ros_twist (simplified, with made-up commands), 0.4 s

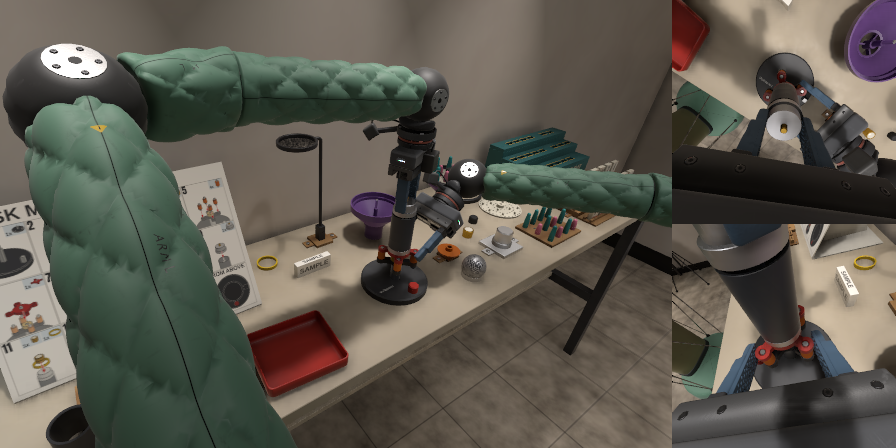R 714 -112 92, -26 78 -57, 95 32 0, 66. L 706 -87 211, 0 1 -100, 65 -76 -1, 40. Camera 104 273 587, 80 -28 -54, -31 -95 4

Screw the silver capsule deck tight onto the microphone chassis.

right_twist: {linear: {x: 0.000, y: 0.000, z: 0.000}, angular: {x: 0.00, y: 0.00, z: 0.00}}
right_gripper: {position: 0.056}
left_twist: {linear: {x: 0.002, y: -0.002, z: 0.000}, angular: {x: -0.01, y: 0.02, z: -1.42}}
left_gripper: {position: 0.030}
